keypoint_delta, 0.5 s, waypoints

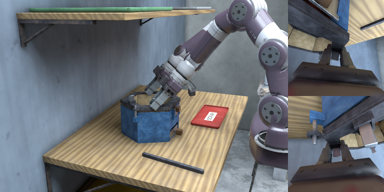R 18 357 1252, -67 74 -6, 9 0 -100, 29. L 36 357 1063, -67 74 -6, 9 0 -100, 29. Base. Camera 513, 0 29 96, 100 1 0

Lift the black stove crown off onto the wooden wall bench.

R526497489506502469502502527 L527497487501502508503502488 B500500500
